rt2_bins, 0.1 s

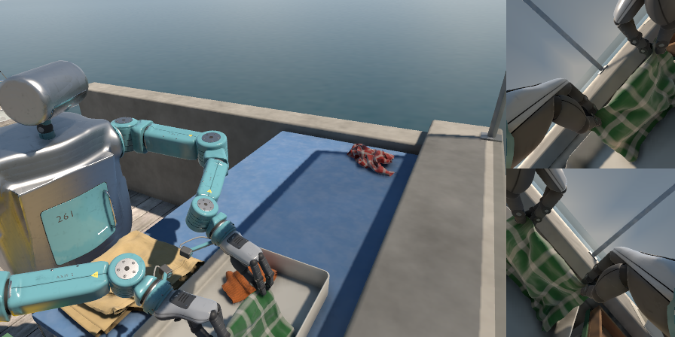R 732 -87 144, 48 3 -87, 85 24 48, 0, tips 13 34 124, 21 48 125, 5 50 126. L 718 81 143, 48 4 -88, -87 10 -48, 0, tips 15 -35 125, 21 -49 125, 4 -48 126. Base. Camera 1052 -414 752, -51 73 -46, 82 57 -3

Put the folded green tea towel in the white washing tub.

0 123 127 124 128 130 128 255 128 128 128 128 128 128 128 128 128 123 128 124 127 131 128 255 128 128 128 128 128 128 128 128 128 128 128 128
